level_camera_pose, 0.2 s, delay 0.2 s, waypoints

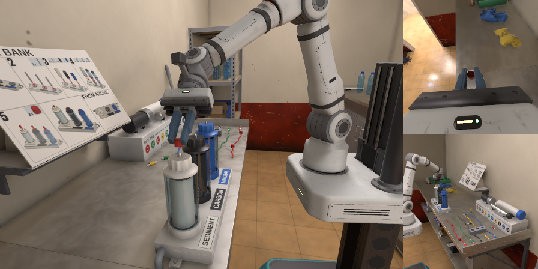R -55 151 462, -20 64 -74, -96 2 27, 17. Base. Camera 413, -1 30 95, 100 3 0
R486538365480564426404502527017 B500500500

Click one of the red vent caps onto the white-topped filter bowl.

R486542366480564426404502527000
